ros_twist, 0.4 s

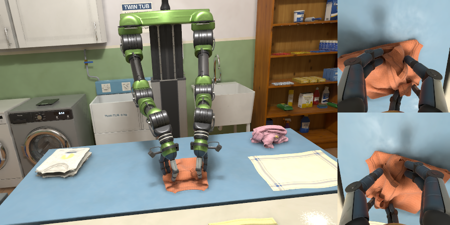R 730 -66 895, 0 0 -100, -92 -39 0, 46, tips 0 -32 145, 12 31 146, -12 31 147. L 728 69 895, 0 0 -100, 93 -37 0, 45, tips 0 32 145, 12 -30 146, -12 -31 146. Base. Camera 1620 -101 1458, -95 5 -31, 7 100 -6

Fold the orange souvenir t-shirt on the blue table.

right_twist: {linear: {x: 0.053, y: 0.010, z: 0.002}, angular: {x: 0.01, y: -0.23, z: -0.02}}
right_gripper: {position: 0.046}
right_thumb: {thumb_x: 0.000, thumb_y: 0.000, thumb_z: 0.000}
right_index: {index_x: 0.000, index_y: 0.000, index_z: 0.000}
right_middle: {middle_x: 0.000, middle_y: 0.000, middle_z: 0.000}
left_twist: {linear: {x: 0.055, y: -0.006, z: 0.001}, angular: {x: 0.00, y: -0.23, z: 0.00}}
left_gripper: {position: 0.045}
left_thumb: {thumb_x: 0.000, thumb_y: 0.000, thumb_z: 0.000}
left_index: {index_x: 0.000, index_y: 0.000, index_z: 0.000}
left_middle: {middle_x: 0.000, middle_y: 0.000, middle_z: 0.000}
cmd_vel: {linear: {x: 0.000, y: 0.000}, angular: {z: 0.000}}
